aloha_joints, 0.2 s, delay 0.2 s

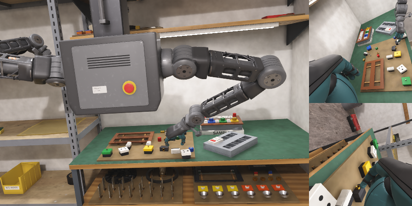R joints 34 82 -91 138 7 -16 -11, 289 -178 62, 56 5 -83, -10 100 0, 37, tips 15 11 124, 15 83 126, 6 44 74, -10 40 66. L joints 63 117 -46 127 136 -70 -46, 321 382 419, 1 1 -100, -51 86 0, 96, tips 15 12 123, 21 -106 124, 4 -106 125, -13 -107 122. Torso joints 468. Base. Camera -924 -256 538, 97 13 -21, 12 -99 -8
[1.099, 2.035, -0.810, 2.217, 2.378, -1.230, -0.806, 1.00, 0.015, 0.012, 0.123, 0.021, -0.106, 0.124, 0.004, -0.106, 0.125, -0.013, -0.107, 0.122, 0.588, 1.431, -1.580, 2.411, 0.130, -0.284, -0.198, 0.39, 0.015, 0.011, 0.124, 0.015, 0.083, 0.126, 0.006, 0.044, 0.074, -0.010, 0.040, 0.066, 0.468, 0.000, 0.000, 0.000]

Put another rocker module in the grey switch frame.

[1.099, 2.036, -0.810, 2.217, 2.378, -1.230, -0.806, 1.00, 0.015, 0.012, 0.123, 0.021, -0.106, 0.124, 0.004, -0.106, 0.125, -0.013, -0.107, 0.122, 0.548, 1.401, -1.571, 2.358, 0.074, -0.257, -0.171, 0.39, 0.015, 0.011, 0.125, 0.015, 0.082, 0.126, 0.006, 0.044, 0.074, -0.010, 0.040, 0.065, 0.468, 0.000, 0.000, 0.000]
